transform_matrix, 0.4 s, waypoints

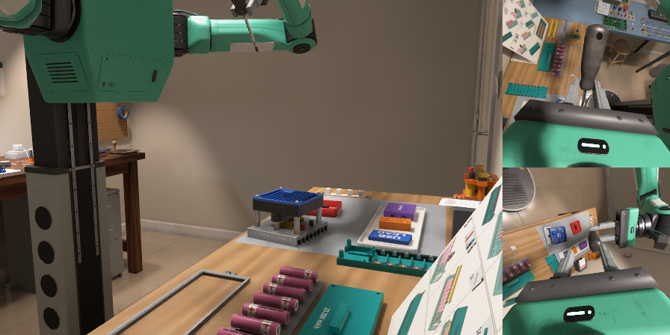R 440 -112 576, -1 71 -71, 0 71 71, 50. L 447 -3 503, -1 -71 -70, -100 0 1, 26. Base. Camera 877 -852 309, -43 89 -15, 90 44 -1
right matrix: -1.000 -0.004 -0.008 0.440 -0.008 0.707 0.707 -0.112 0.003 0.707 -0.707 0.576; gripper: 0.050
left matrix: 0.007 -1.000 -0.011 0.447 -0.700 0.003 -0.715 -0.003 0.715 0.012 -0.699 0.503; gripper: 0.026
base: 0.000 0.000 0.000

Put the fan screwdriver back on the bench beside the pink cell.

right matrix: -1.000 -0.004 -0.011 0.412 -0.011 0.708 0.706 -0.178 0.005 0.706 -0.708 0.564
left matrix: 0.007 -1.000 -0.011 0.446 -0.700 0.003 -0.714 -0.005 0.714 0.012 -0.700 0.503; gripper: 0.000
